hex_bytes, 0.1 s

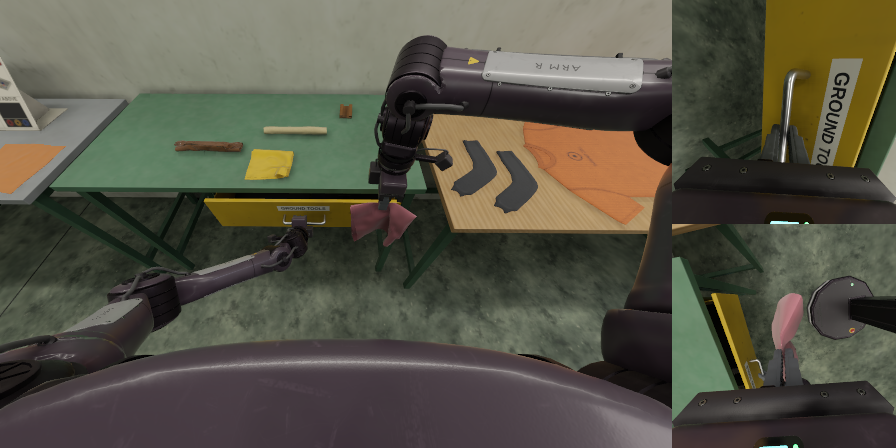R 113 421 340, 0 100 0, -10 0 -99, 3. L -126 730 490, 0 61 79, 0 -79 61, 12. Base. Head 0 56. Camera 1494, 0 83 55, 100 0 0

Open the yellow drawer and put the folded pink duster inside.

8007FB803800800800FFF8007B079B800800800F00800800800800800
